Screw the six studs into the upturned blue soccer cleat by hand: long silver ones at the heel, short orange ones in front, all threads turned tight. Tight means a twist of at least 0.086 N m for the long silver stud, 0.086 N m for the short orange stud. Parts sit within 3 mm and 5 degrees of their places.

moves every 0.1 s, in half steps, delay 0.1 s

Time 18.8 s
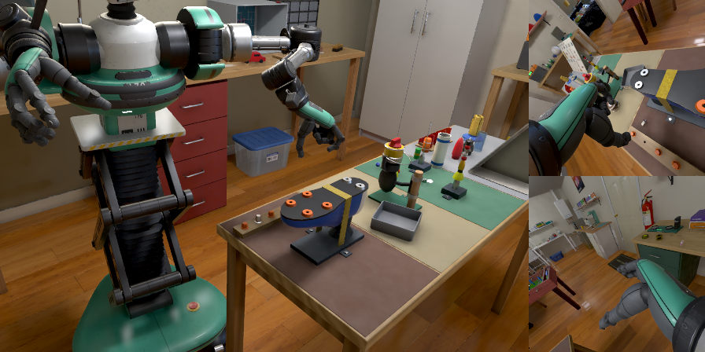C528 R437551390581553474473494404096t515488623i521606624m504606625r487607622l472604602e330567431 L541605487504600503400504495038t515493622i516425608m506456574r490460566l479461560e534552566

L502522504501538497500t501490487i501505500
L502522504500538500500t501491493i500503500
L502522504500540500500t501490498
L500522504500540500500t500499499i500502499l500500499
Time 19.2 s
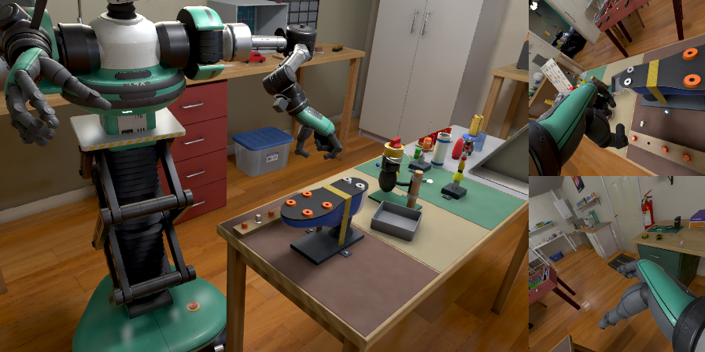C528 R437551389581553474473494404096t515488623i521606624m504606625r487607622l472604602e330567431 L541611488506600503404505527020t517479607i517432608m506456574r490460566l479461560e530554577

L502522504500540500500t500499499i501505498m500500498r500499498l500499498
L502522504500538500500t500499500i500501500m501500500r500500501l500499500
L502522504500538500500m500500501r500500501l500500501
L501522502499540498500t501497500m500500501
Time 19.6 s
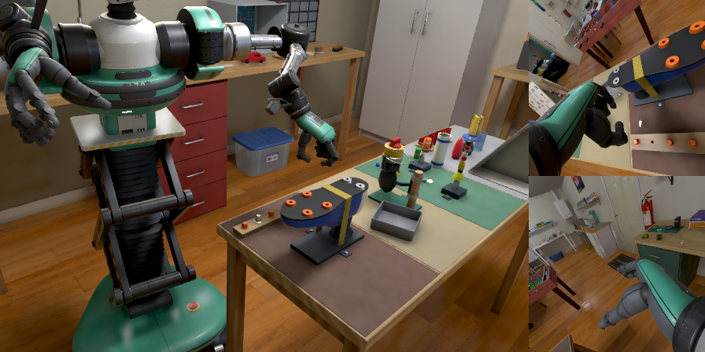C528 R437551390581553474473494404096t515488623i521606624m504606625r487607622l472604602e330567431 L541615489506600502414504550017t517477606i518434607m507456573r490460565l478461559e527554584

L503522501499540498500t500498499i500502499r500500499l501500499e481504531
L502522504502540499500t500498500i500499500r500499500l501500500e483504525
L502522504502538499500r500499500e485504525
L504520503500538500500r500500501
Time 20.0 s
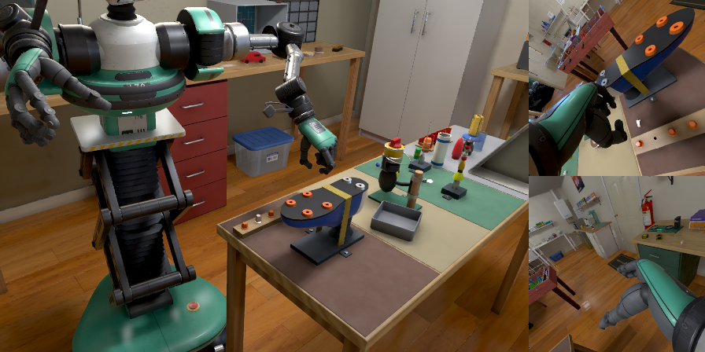C528 R437551390581553474473494404096t515488623i521606624m504606625r487607622l472604602e330568430 L542620489508600501434505575014t517474606i517433607m506456574r490459566l479461560e522555591

L502524504500540500500
L502522504500540500500
L503522501500540500500
L503522503499538498500
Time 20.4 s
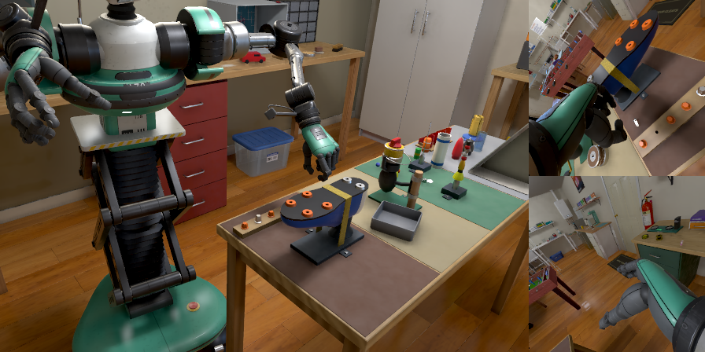C528 R437551390581553474473494404096t515488623i521606624m504606625r487607622l472604602e330568430 L542625489508600499458504591014t517474606i517432607m506456574r490460566l479461560e521554593

L503522503499538498500
L502522504502540499500
L501522502502540499500
L503522501502540499500
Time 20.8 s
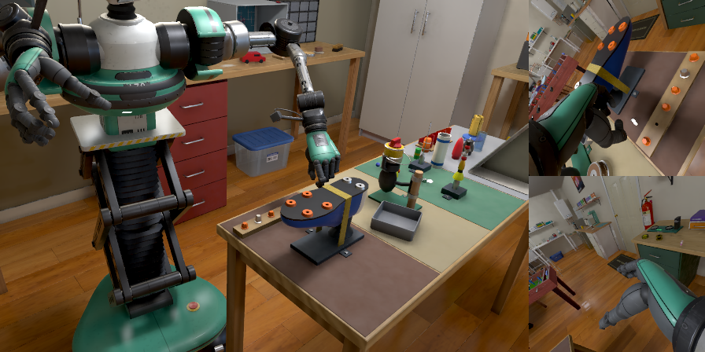C528 R437551390581553474473494404096t515488623i521606624m504606625r487607622l472604602e330568430 L543630490508600497485504599014t517474606i517432607m506456574r490460566l479461560e521553592

L503522501502540499500
L503522501500540500500
L503522501500540500500
L503522501501540497500
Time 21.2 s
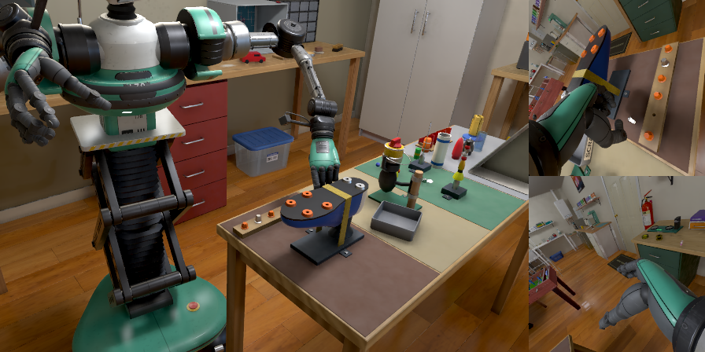C528 R437551390581553474473494404096t515488623i521606624m504606625r487607622l472604602e330568430 L544635490508600496514503599014t517474606i517432607m506456574r490460566l479461560e524554589

L503522501501540497500
L503522501502540499500
L503522501502540499500
L502522499500540500500
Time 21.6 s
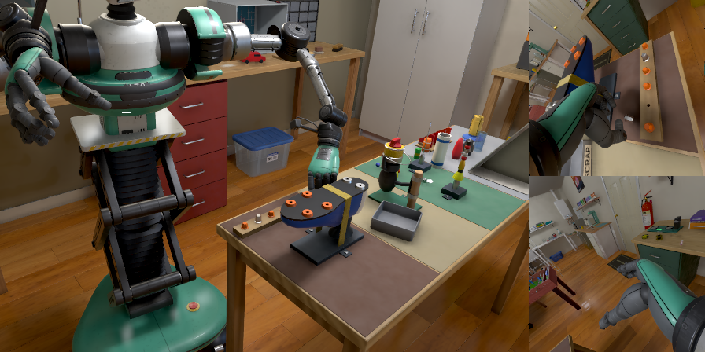C528 R437551390581553474473494404096t515488623i521606624m504606625r487607622l472604602e330568430 L544639490507600495538502593014t517474606i517432607m506456574r490460566l479461560e526555585

L504522498500540500500
L504522498502540499500
L504520498501540497500
L503516496501538497500
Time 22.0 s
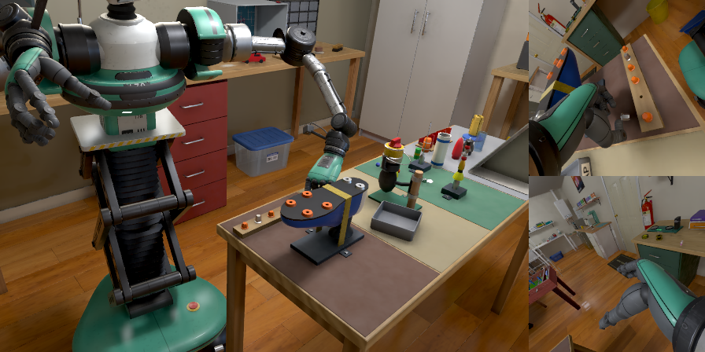C528 R437551390581553474473494404096t515488623i521606624m504606625r487607622l472604602e330568430 L545644490506600494563501578014t517474606i517432607m506456574r490460566l479461560e530557578

L503512496502534499500e515502462
L502508499502526499500
L502502499500518500500
hold
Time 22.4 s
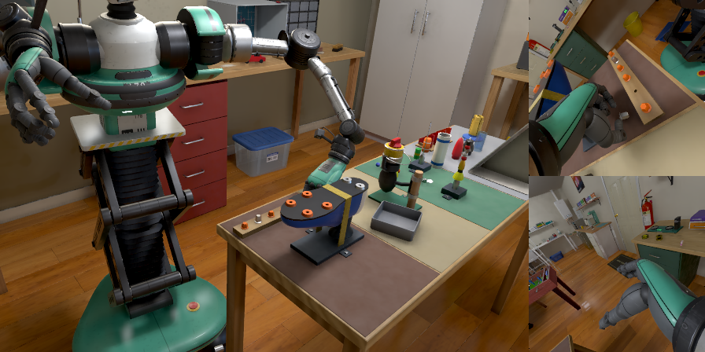C528 R437551389581553474473494404096t515488623i521606624m504606625r487607622l472604602e330567431 L545646489505600493579500561014t517474606i517432607m506456574r490460566l479461560e533558570

L500500500
hold
L500500500
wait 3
L500502500t500498500i500501500r500500499
L498506501t501495499i501504499m500500498r500500498l500500498
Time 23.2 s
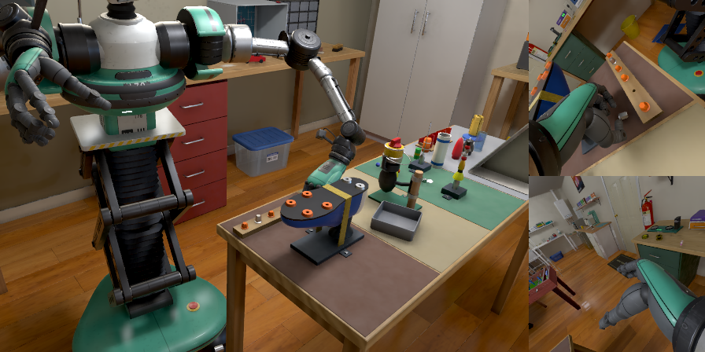C528 R437551390581553474473494404096t515488623i521606624m504606625r487607622l472604602e330567431 L545646489505600493580500561014t517474606i517432607m506456574r490460566l479461560e533558569

L498510501t500498500i500501500m499500500r500500499l500500499
L499512503t500496499i500504499m500500498r500500498l500500498
L499512503t500502501i499499501m500500501r500500501l500500501
L498512501
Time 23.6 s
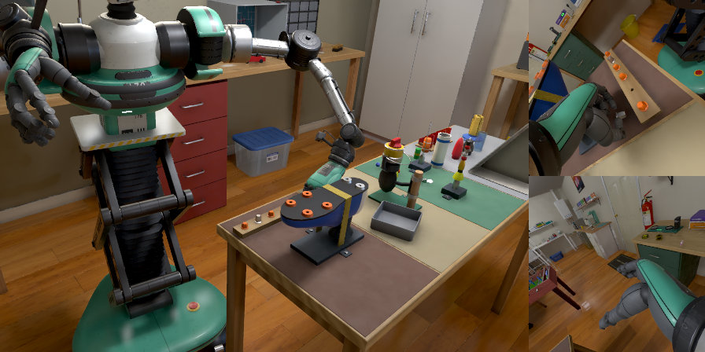C528 R437551390581553474473494404096t515488623i521606624m504606625r487607622l472604602e330567431 L545649489505600493580500561009t517470606i518435607m506457573r490460565l479461558e533558569

L499512498
L500510500m500500501
L500508500
L500508500
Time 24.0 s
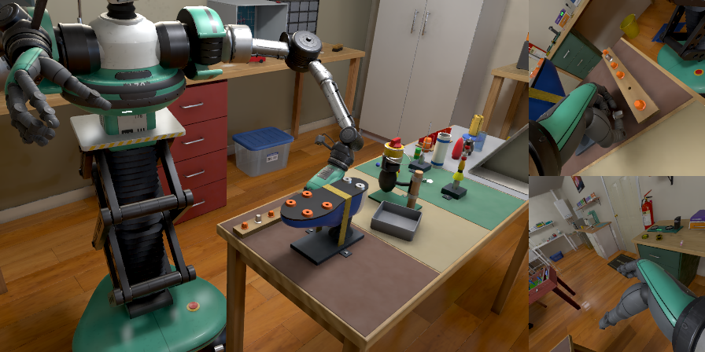C528 R437551390581553474473494404096t515488623i521606624m504606625r487607622l472604602e330567431 L545651489505600493580500561012t517472607i517434608m506457574r490460566l479461560e534559568

L500508500
L500506500
L498506501
L498506501
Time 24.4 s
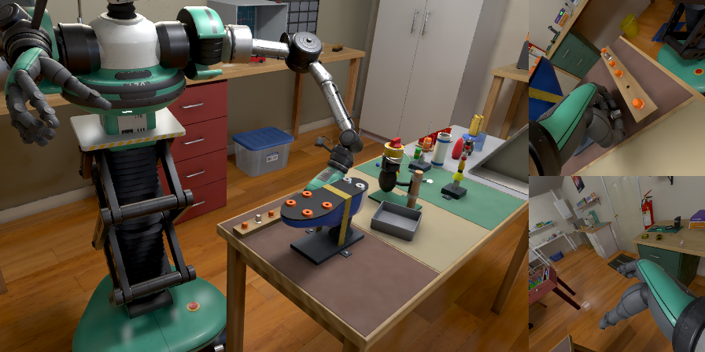C528 R437551390581553474473494404096t515488623i521606624m504606625r487607622l472604602e330567431 L545652489505600493580500561012t517472607i517434608m506457574r490460566l479461560e534559567

L500506500
L500506500
L500508500
L500500500t500500499
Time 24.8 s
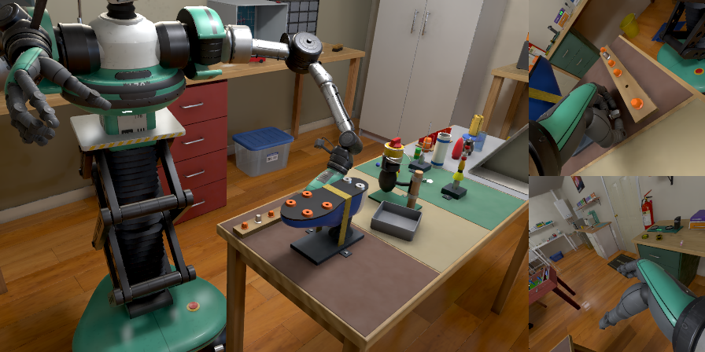C528 R437551390581553474473494404096t515488623i521606624m504606625r487607622l472604602e330567431 L545654489505600493580500561012t517472607i517434607m506457574r490460566l479461560e534560566

L501498502
hold
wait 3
Lt500498500i500503500
Lt500495500i501505500
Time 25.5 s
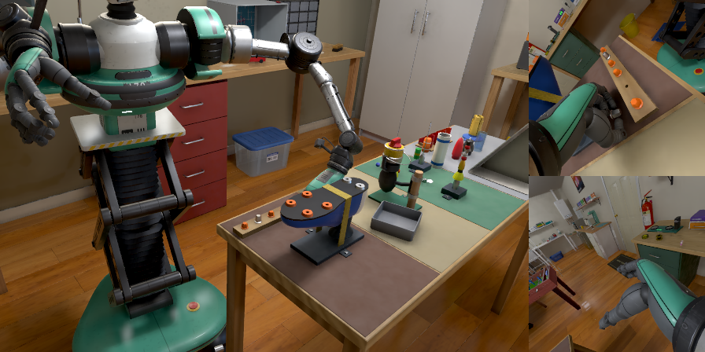C528 R437551390581553474473494404096t515488623i521606624m504606625r487607622l472604602e330567431 L545653489505600493580500561012t517472606i517433608m506457574r490460566l479461560e534560567

hold
Li501505500
Li500505500
Lt500502500i500501500
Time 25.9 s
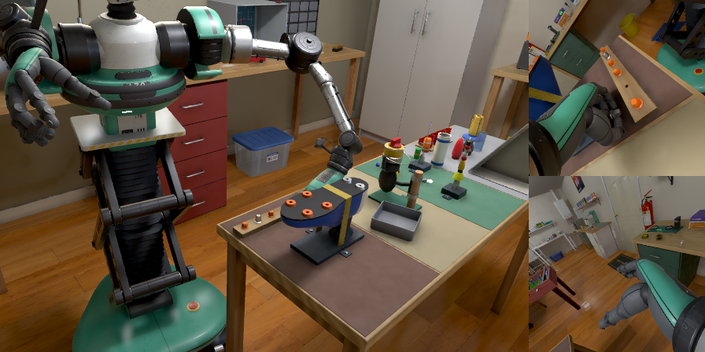C528 R437551390581553474473494404096t515488623i521606624m504606625r487607622l472604602e330567431 L545653489505600493580500561005t517468606i518439608m506457574r490460566l479461560e534560567

L500502500t500501499i500501499m500500499
Lt501497498i501503498m500500497r500500497l500500498
Lt501494498i501507497l501500497
Li501506498m500500497r500500497
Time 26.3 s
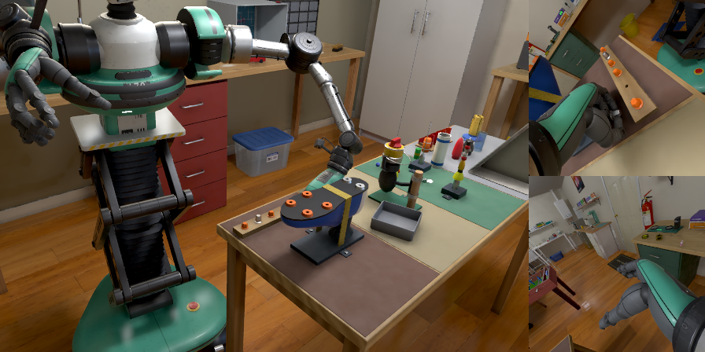C528 R437551390581553474473494404096t515488623i521606624m504606625r487607622l472604602e330567431 L545654489505600493580500561005t517469605i518440607m506457573r490460565l479461559e534560566

Lt500495498m500500497r500500497l501499497
Lt500494498i501505499m500500497r500500497
L498502501m500500497l500500498
Lm500500497r500500497l500500498
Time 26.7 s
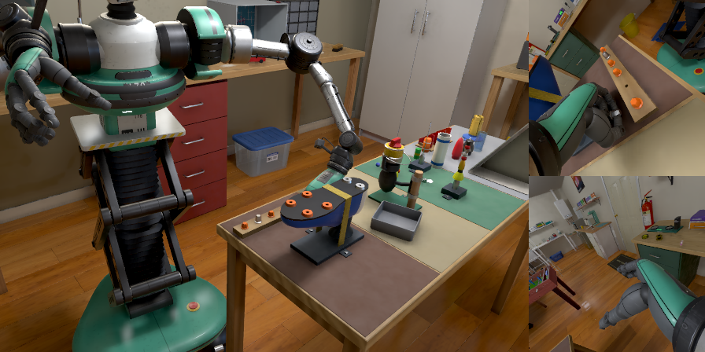C528 R437551390581553474473494404096t515488623i521606624m504606625r487607622l472604602e330567431 L545654489505600493580500561002t518467606i519442607m506457569r490460561l479460555e534560566

Lm500500497l500500498
L500502500
Lm500500497r500499498l500499498
hold
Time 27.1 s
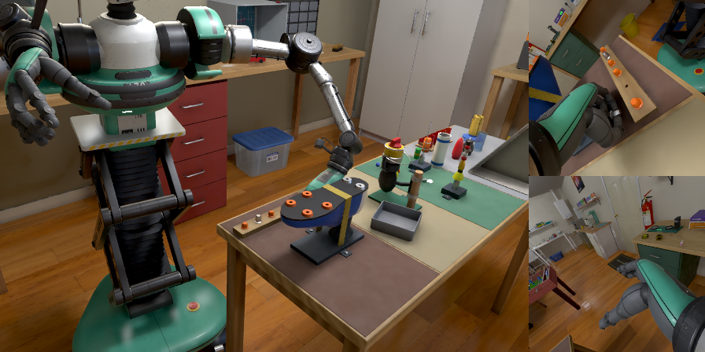C528 R437551390581553474473494404096t515488623i521606624m504606625r487607622l472604602e330567431 L545654489505600493580500561002t518466606i519442607m506457565r490460559l479460553e534560566

hold
Lm500499499r499499499l500499499
L498500501
hold
L500502500m500499500r500498499
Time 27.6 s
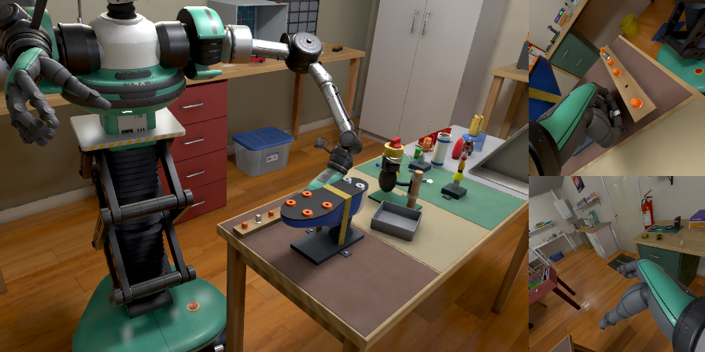C528 R437551390581553474473494404096t515488623i521606624m504606625r487607622l472604602e330567431 L545653489505600493580500561003t518466606i519442608m506455563r490458556l478458551e534560567

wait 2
L498496501
L497490503
L497482503
L496476506
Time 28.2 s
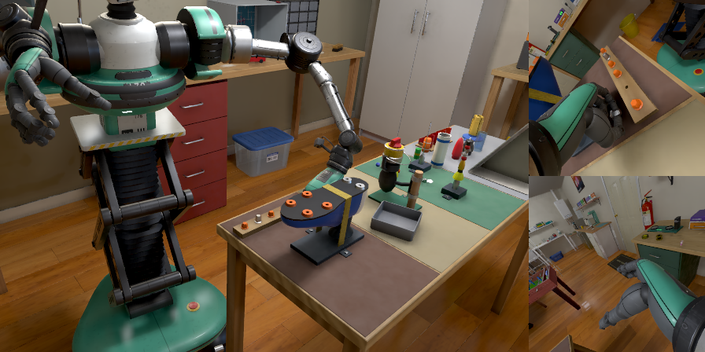C528 R437551389581553474473494404096t515488623i521606624m504606625r487607622l472604602e330567431 L544653490505600493580500560003t518466606i519442608m506455563r490457556l478458551e534559567

L494470507
L494470505
L495480504
hold
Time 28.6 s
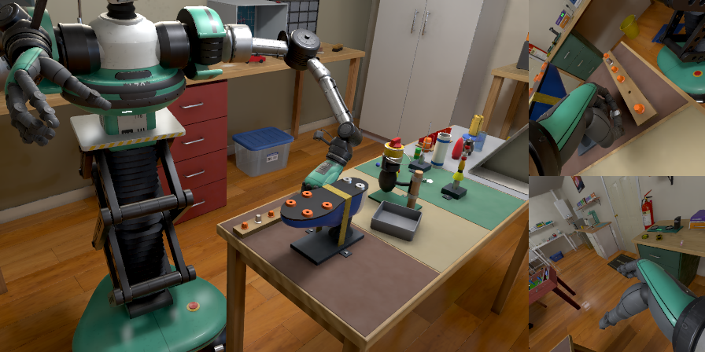C528 R437551390581553474473494404096t515488623i521606624m504606625r487607622l472604602e330567431 L543647491505600493580500561003t518466606i519442608m506455563r490457556l478458551e532558572

L500498500
hold
hold
L494498496500492500500
